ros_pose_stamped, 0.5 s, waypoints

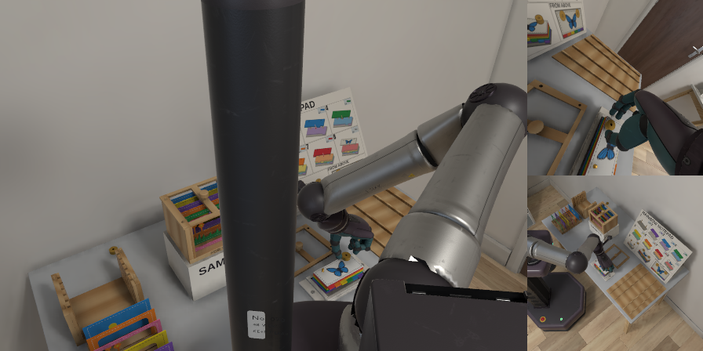R 485 23 63, 0 0 -100, 61 -79 0, 29, tips 15 25 124, 24 69 125, 6 69 125, -10 40 66, -22 39 59. Base. Camera -286 121 811, 81 10 -57, 12 -99 -1
pose: {position: {x: 0.4849, y: 0.0228, z: 0.0631}, orientation: {x: 0.947, y: 0.322, z: 0.000, w: 0.001}}
gripper: {position: 0.0287}
thumb: {thumb_x: 0.0151, thumb_y: 0.0252, thumb_z: 0.1239}
index: {index_x: 0.0238, index_y: 0.0690, index_z: 0.1251}
middle: {middle_x: 0.0058, middle_y: 0.0689, middle_z: 0.1246}
ring: {ring_x: -0.0102, ring_y: 0.0405, ring_z: 0.0659}
little: {little_x: -0.0216, little_y: 0.0393, little_z: 0.0593}
base: {forward: 0.0000, left: 0.0000, turn_left: 0.000}

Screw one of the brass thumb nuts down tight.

pose: {position: {x: 0.4839, y: 0.0224, z: 0.0637}, orientation: {x: 0.697, y: 0.717, z: 0.000, w: -0.001}}
gripper: {position: 0.0290}
index: {index_x: 0.0238, index_y: 0.0687, index_z: 0.1251}
middle: {middle_x: 0.0058, middle_y: 0.0684, middle_z: 0.1246}
ring: {ring_x: -0.0102, ring_y: 0.0405, ring_z: 0.0658}
little: {little_x: -0.0212, little_y: 0.0391, little_z: 0.0595}
